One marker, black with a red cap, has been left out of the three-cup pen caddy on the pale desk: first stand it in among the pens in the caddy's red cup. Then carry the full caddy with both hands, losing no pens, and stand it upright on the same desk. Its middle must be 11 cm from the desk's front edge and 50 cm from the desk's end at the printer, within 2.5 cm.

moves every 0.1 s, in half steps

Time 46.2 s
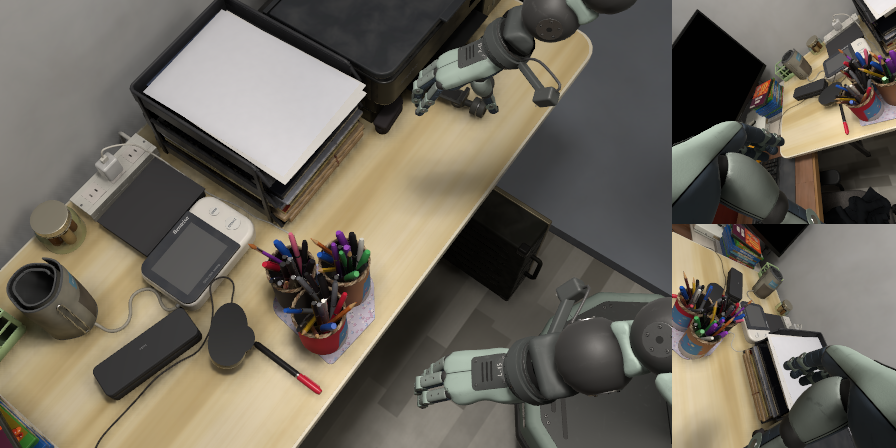C564 R528713399500600500400500507080t513490603i518589604m503590605r489590602e600654443 L524709303500600500600500494080t513510603i518411604m503411605r489410602e591655250

R503498500 L503498500
Lm500501500
Li498500500m500516499r500509501
Li497500500m500537488r500536496
Li496500500m501547468r502554473
Li497500500m502536463r502544457
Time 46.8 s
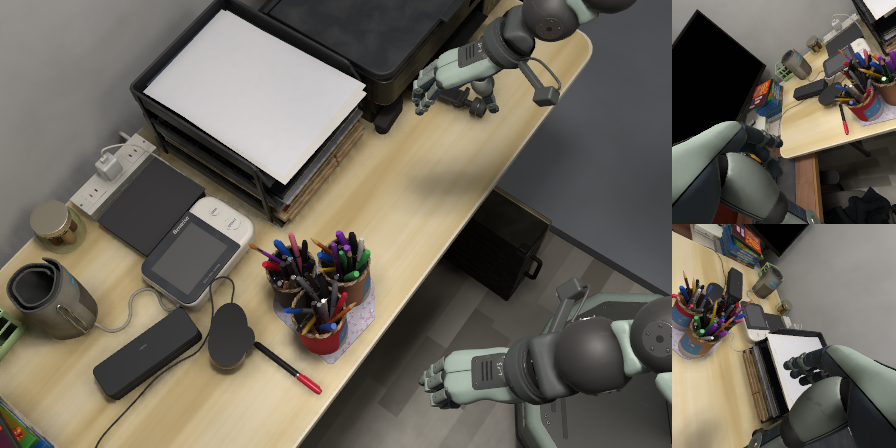C564 R528712399500600500400500507080t513490603i518589604m503590605r489590602e600654443 L524709303500600500600500493065t513510603i514411604m504455585r490457588e591655250

Lm501516473r502521462
Li499500500m501504488
Lm500501494
Lm500500496r500499495
L496510501504496502500t500497501i500503501m500500497
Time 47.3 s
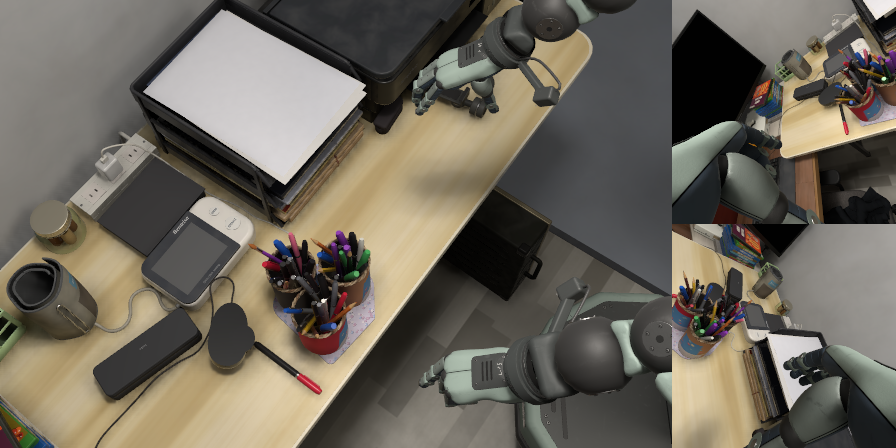C564 R528712399500600500400500507080t513490603i518589604m503590605r489590602e600654443 L524709303499600501600501494060t513511603i513411604m505463563r491466557e591655250

L485526506508490504500t500493501i500507501
R502500499 L474544508513484505500t500490501i500510501
L465558513519480509500t500489500i500510500
L459568514521478509500t500489500i500510500
L457570516522476511500t500489500i500510500
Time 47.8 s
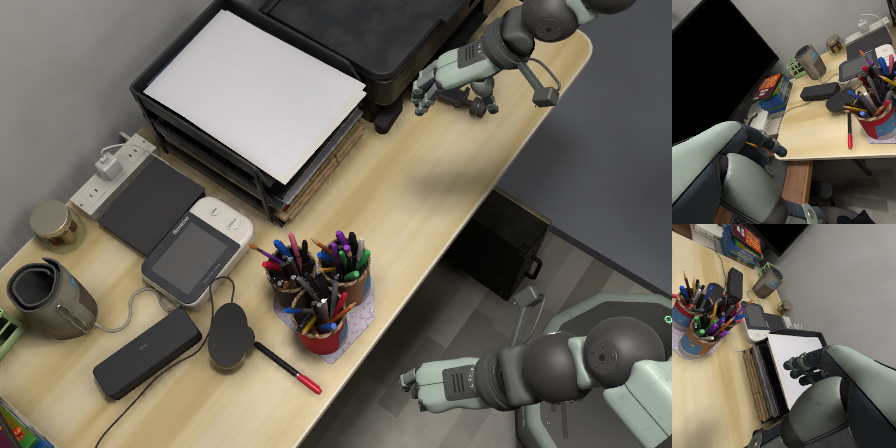C564 R528713399500600500400500507080t513490603i518589604m503590605r489590602e600654443 L515723306492599515599506511038t513496604i513426605m505463562r491466555e584660250

L456572514522474511500t500489500i500511500
L457572516522474511500t500489500
L456572517522474511500t500491499i500509499m500500499
L456572517524476513500t500502500i500501500m501500500e448550517
L457572516524476513500t500502500i500502500m500500501e449556519
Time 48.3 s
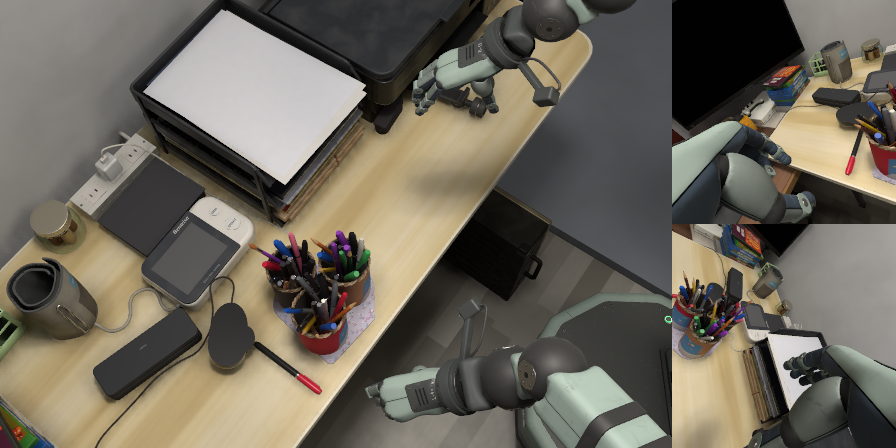C564 R528713399500600500400500507080t513490603i518589604m503590605r489590602e600654443 L503741311479593530594511533021t513484604i513438605m505463562r491466555e571670254

L457572516522474511500t500499500m500500501e451556525
L458572517522474511500t501486498i501513498m500500499r500500499
L458574517522474511500t500499500i500501500m500500499r501500500
L458572517522476511500t500497500i500502500
L457572518522476511500t499504501i499494501m500500501r500500501
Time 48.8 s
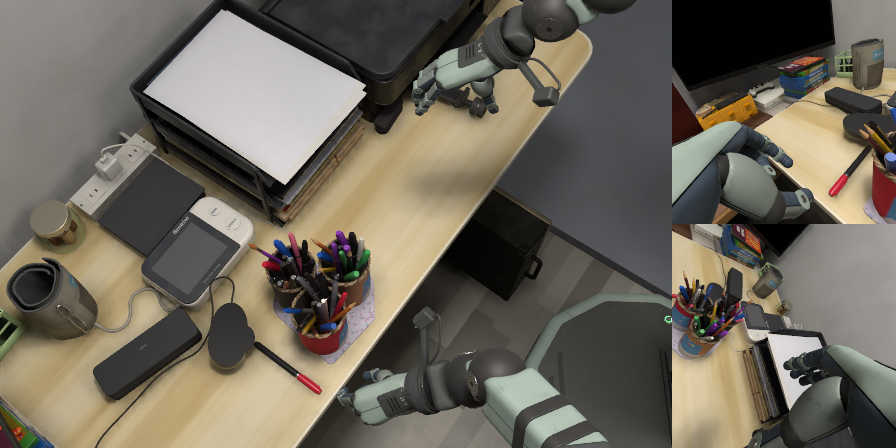C564 R528713399500600500400500507080t513490603i518589604m503590605r489590602e601654443 L489762316460581543581509558016t513481604i513441605m505463562r492466555e559685262

L456572517522476511500
L456572517522474511500
L458570517522474511500
L461566518521476509500
L468556513517482507500
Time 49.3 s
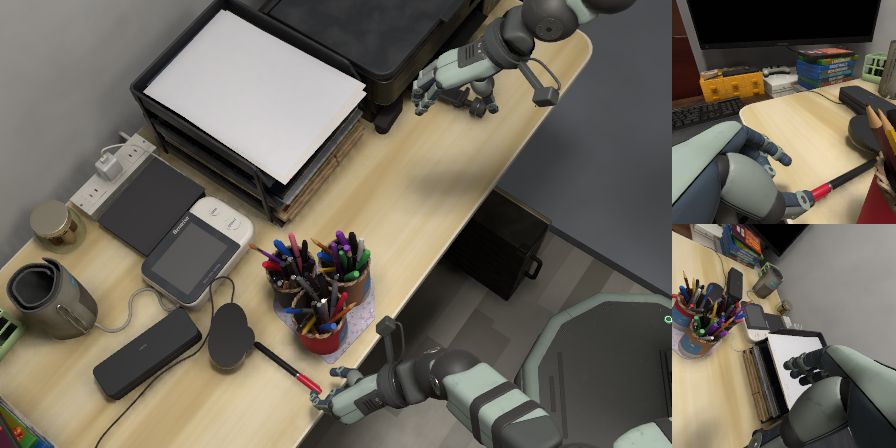C564 R528713399500600500400500507080t513490603i518589604m503590605r489590602e601654443 L477781321444568547565502576019t513483605i513438605m505463563r492466556e552704273

L477540509512486506500
L489522505506492505500
L497508502504496502500
hold
hold
hold
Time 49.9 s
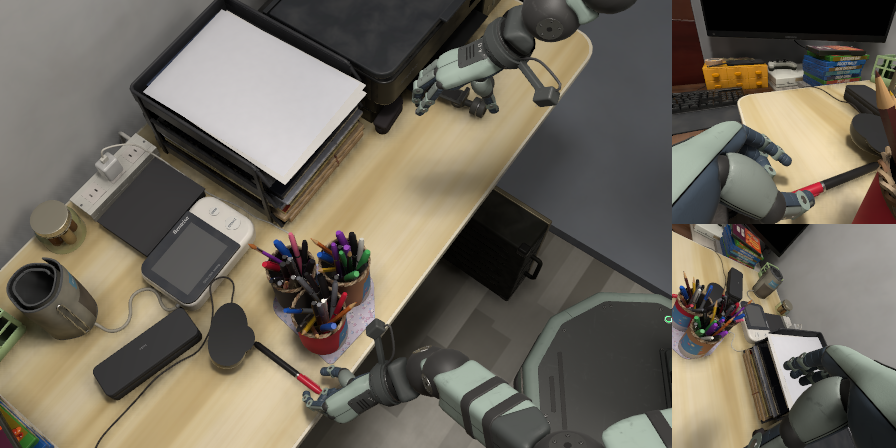C564 R528713399500600500400500507080t513490603i518589604m503590605r489590602e601654443 L474785322440564547561499579019t513483605i513438605m505463563r492466556e551710278

hold
hold
L503496498
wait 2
L503500500t500499500
L501512502t500498500
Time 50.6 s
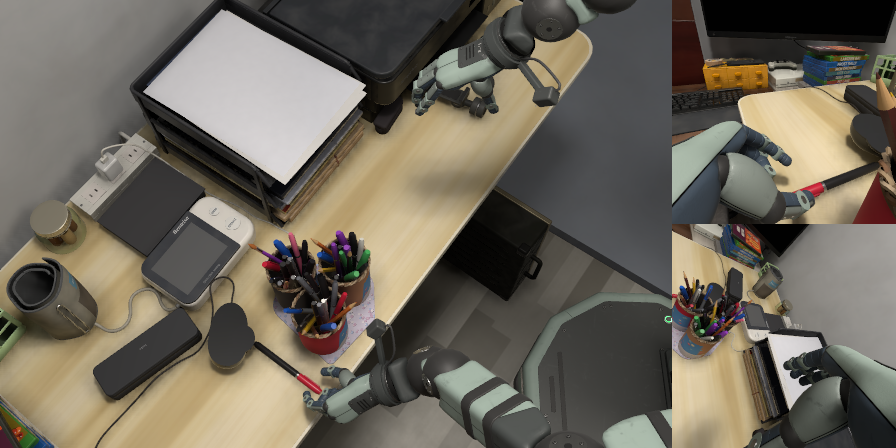C564 R528713399500600500400500507080t513490603i518589604m503590605r489590602e601654443 L474785322439564547561500579019t513482605i513438605m505463563r492466556e551710278

L497526502t500493499i500506499m500500499r500500499
L497532502t500499500i500501500r500501500
L496532501500500503500t500497500i500502500r500501500
L497530502t500502500i500499500
L497526502t500502500m500500501
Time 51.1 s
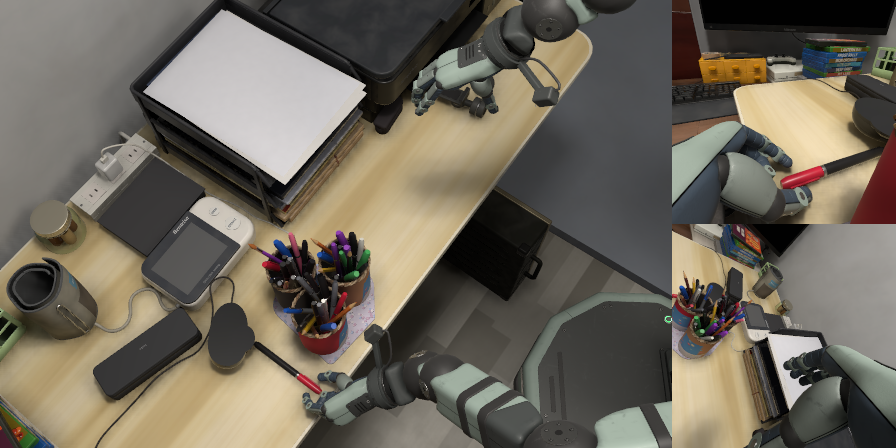C564 R528713399500600500400500507080t513490603i518589604m503590605r489590602e601654443 L473793323439564547561500579014t513479604i513441605m505463562r492467556e550716282

L500516503r500499500
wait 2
Li499500501
Lt498503501
L502502499
Lt498500500i499501500
L503502500t499495500i500505500
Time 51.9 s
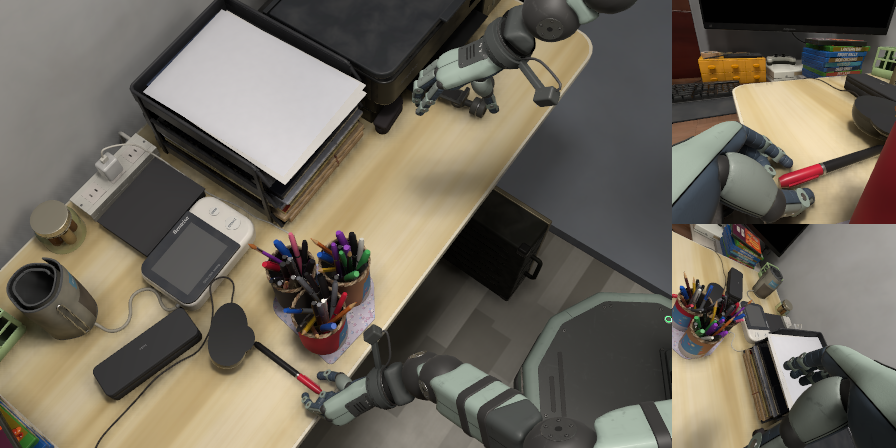C564 R528713399500600500400500507080t513490603i518589604m503590605r489590602e600654443 L472794323438563547561501579016t514481605i513441606m505463563r492466556e551717283

L504502499t499494500i500506500
Lt499494500i500507500
Lt499494500i500507500
Lt499494499i501507499
Lt499494499i501508499
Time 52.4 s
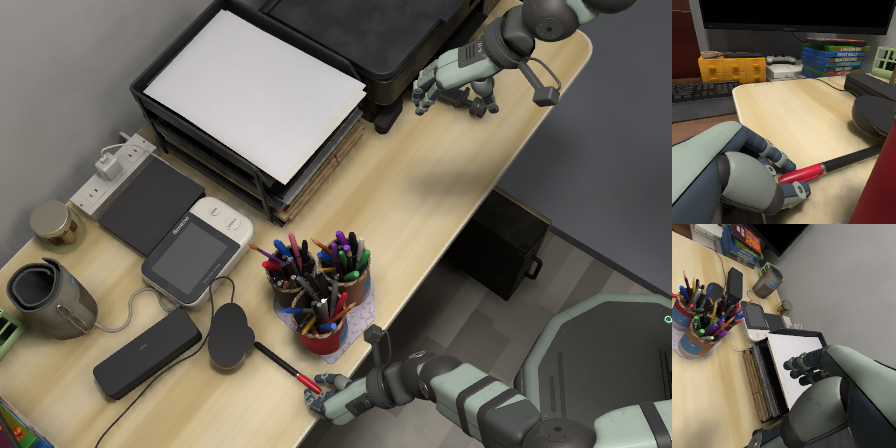C564 R528713399500600500400500507080t513490603i518589604m503590605r489590602e600654443 L472794323439564547561501579004t514473605i513449606m505463563r492466556e551717283

Lt499494500i501507500
Lt499498499i500502499
Lt500494498i501505498m500500498r500500499
Lt499491497i501508496m500500497r500500497
hold
